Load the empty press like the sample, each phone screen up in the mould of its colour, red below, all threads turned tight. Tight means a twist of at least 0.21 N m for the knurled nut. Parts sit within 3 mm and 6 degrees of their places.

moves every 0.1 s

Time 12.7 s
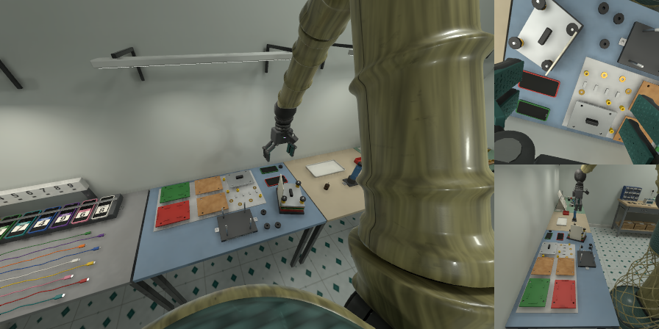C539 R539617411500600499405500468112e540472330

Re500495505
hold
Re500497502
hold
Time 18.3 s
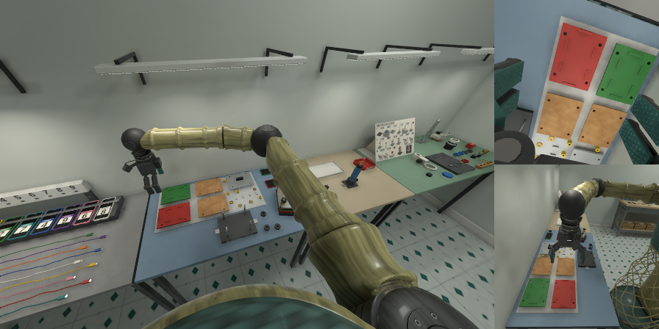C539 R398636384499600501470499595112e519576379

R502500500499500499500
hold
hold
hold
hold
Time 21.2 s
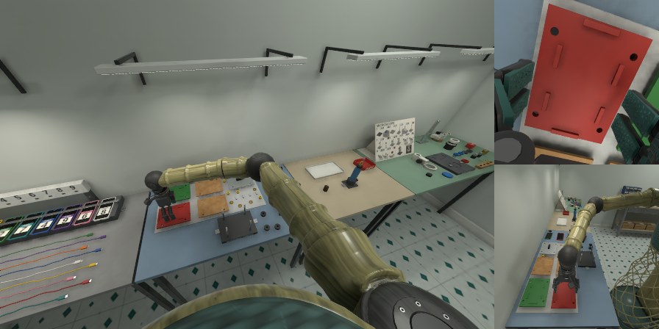C539 R398689383500600500470500595097e515604375

R500508500
hold
hold
R502506502500501500500
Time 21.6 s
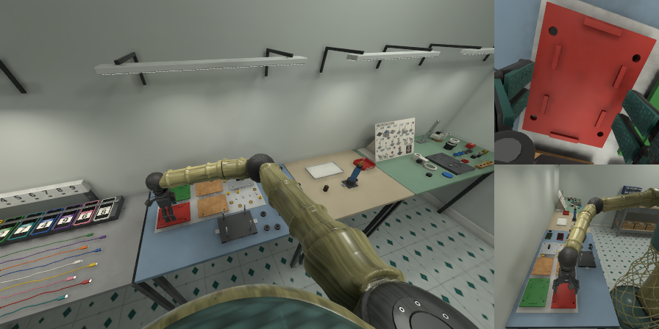C539 R398691384500600500470500595097e515605375

R503512504e502511498
R502515503e501510498
R501513501e499508498
R500507500e500504499
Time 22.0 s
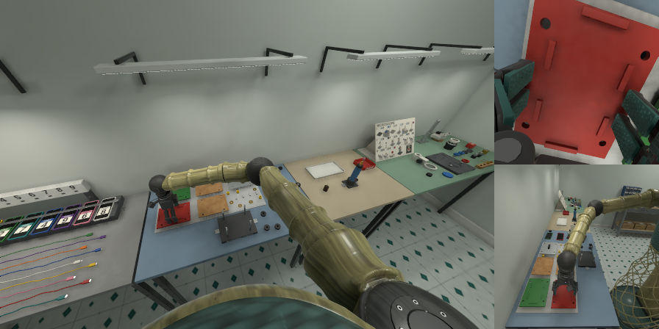C539 R399697385500600500471500596097e515608374

hold
hold
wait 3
R500501500
R500503500
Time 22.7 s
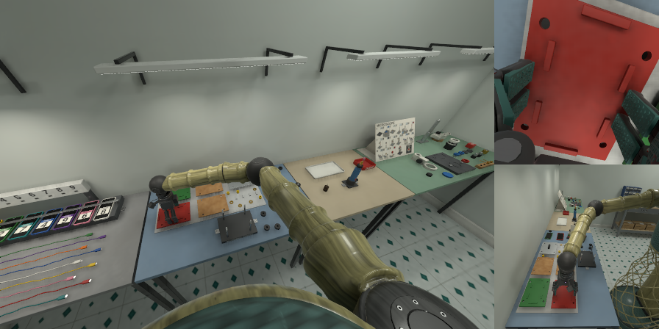C539 R399697385500600500471500596097e515608374

R500504499
R500503499
R500503500
R500503500
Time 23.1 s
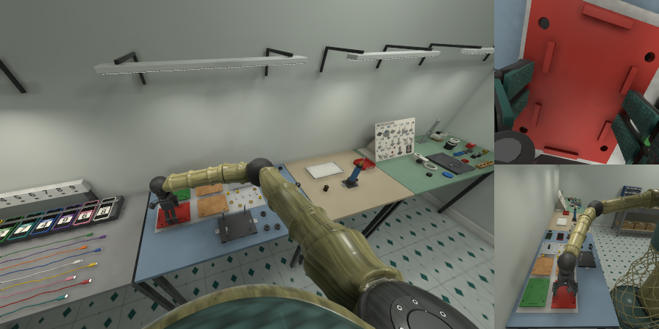C539 R399698385500600500471500596098e515609374

R500500500
hold
hold
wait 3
R500498500
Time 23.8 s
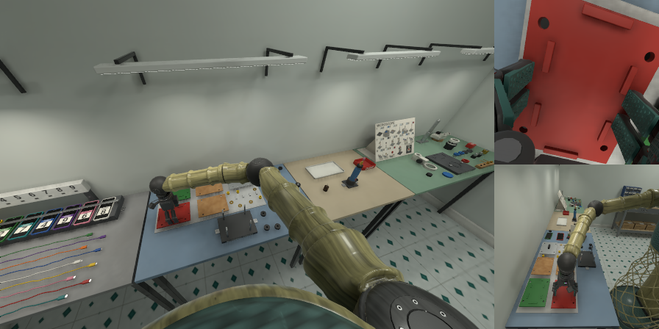C539 R399698385500600500471500596097e515609374

R500497500500500500490
R500497500500500500460
R500499500500499500460
R500501500500499500490
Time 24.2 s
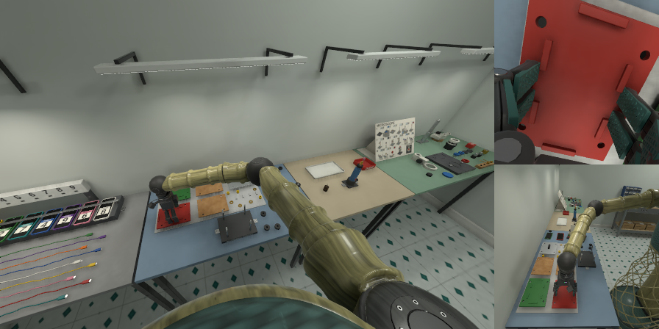C539 R399697385500600500470500595087e515608374

R500500500500500500490
R500500500500500500490
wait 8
R502492500
R505483500
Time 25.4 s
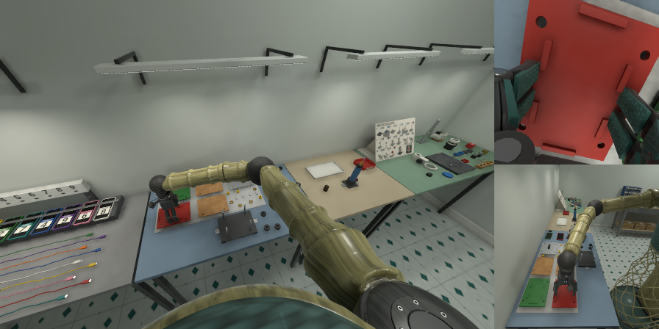C539 R400695385500600500470500595088e516608374

R515477499
R527476497
R538476496
R546475496e547488511
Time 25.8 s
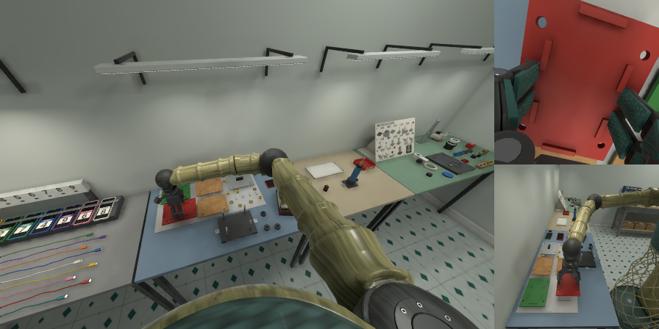C539 R413685383500600501470499595088e528601379

R549475495e551488509
R549476495
R550477495499501499500
R551480495
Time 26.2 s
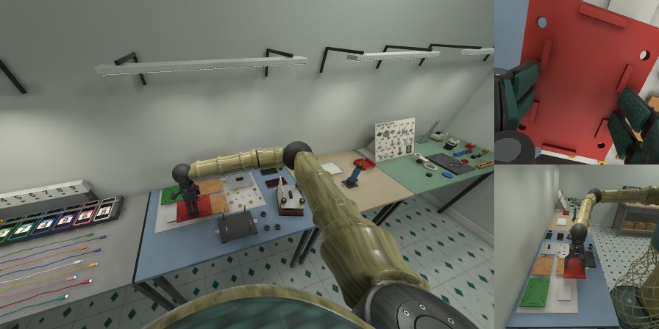C539 R435675382500600500471500596088e551595382

R552485495
R553490495e552493497
R554495495e553497494
R552499495e550497492
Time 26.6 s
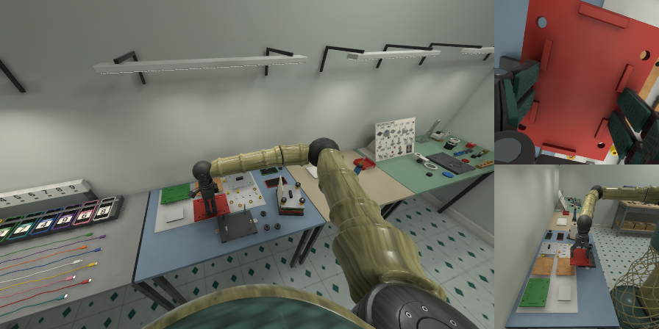C539 R458671380500600500471500596088e574591381

R545500495e543497491
R536500496e536499491
R526500497e526498493
R518501498
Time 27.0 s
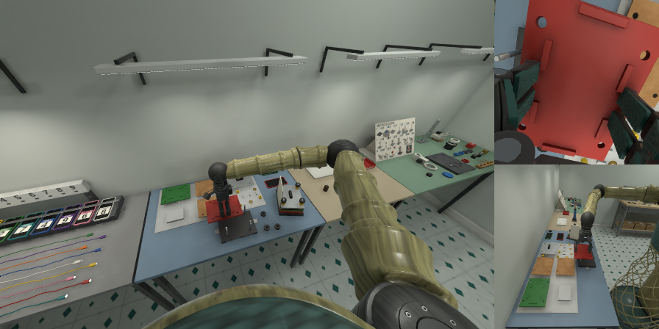C539 R472672378500600500471500596088e590590377

R509500499
hold
hold
R500499500
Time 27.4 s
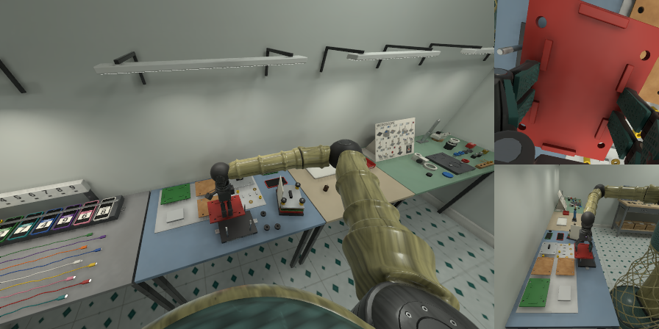C539 R474672378501600499471501596088e592590377

hold
R507500496
R519501489
R526502485
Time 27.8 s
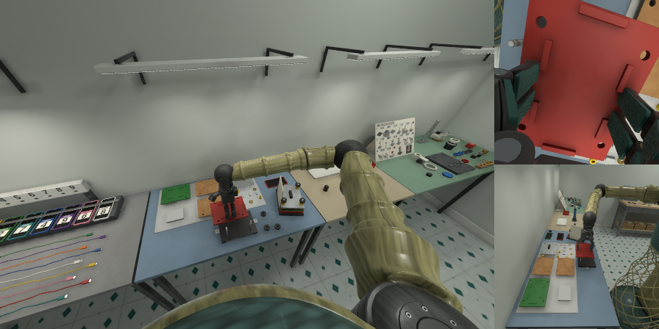C539 R480672375500600500471500596088e596589375

R527502484
R520502488
R512501493
R505501497
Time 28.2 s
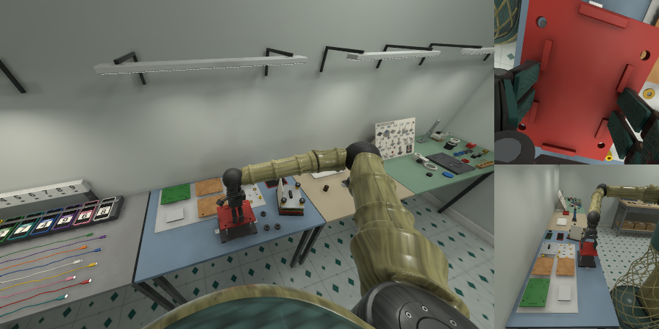C539 R487673371500600500471501596088e604589372

R501502499
R500503499e501506499
R500504500
R500505500
